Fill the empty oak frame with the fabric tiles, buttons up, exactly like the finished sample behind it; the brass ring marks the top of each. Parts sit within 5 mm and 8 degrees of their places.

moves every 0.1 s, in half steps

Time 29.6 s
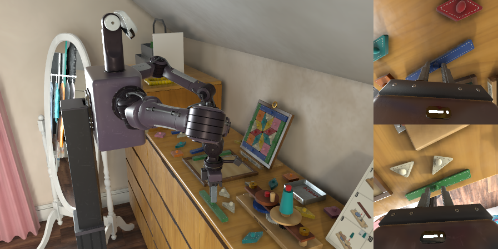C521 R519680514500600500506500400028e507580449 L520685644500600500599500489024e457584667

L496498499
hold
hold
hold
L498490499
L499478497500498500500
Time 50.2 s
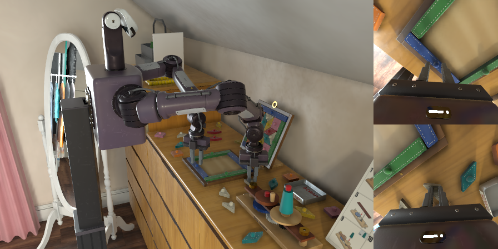C521 R562681549500600500599500489013e527575492 L506680587500600500589500454028e476579647

R464454527 L479460539500504500500
R449474539500504500500 L474478554
R434490552500506500500 L466494569498506499500e450488554
R421498565498506499500e503500544 L461500584500508500500
R412498570498506499500 L457500595500508500500
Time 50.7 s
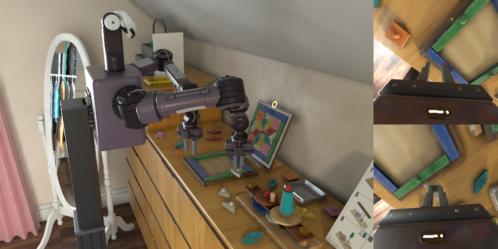C521 R546674561501600500599499485013e527572497 L498673603501600500586499449028e463574661

R404498575500506500500 L452498602500510500500
R405500572501506503500 L449500603500510500500
R414498566502506501500 L451500604500510500500
R426502556500506500500 L452500602502510501500e397504543
R439506544500504500500 L452498602502508501500e397506530
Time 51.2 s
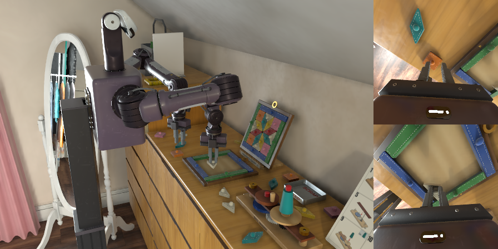C521 R522674580501600500598499479013e527575513 L484673632501600500581499441028e434575678

R457512531502504501500 L453498600502508501500
R469514521 L453500600502510501500
R483512511 L453498600502510501500
R493510502500500500500 L454498600500510500500
R497506497 L453500600500510500500
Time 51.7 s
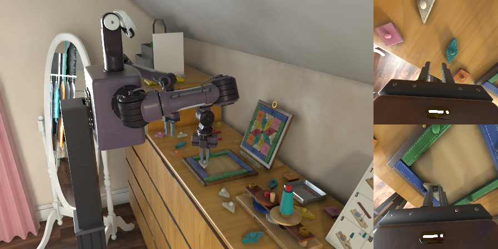C521 R515678586500600500597500477013e526578519 L471673661501600499575499434028e403582681

L453498600502510501500
L455498592502508501500
L461498582502508501500
L466504569502506501500
L474510554502506501500
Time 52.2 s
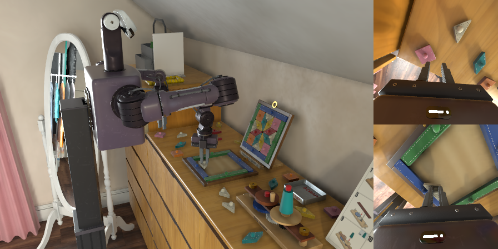C521 R515678586500600500597500477013e526578519 L459674686501600499570499429028e387590677

L482516538
L489520524
R499500497 L494520511
L497516501
L499508497
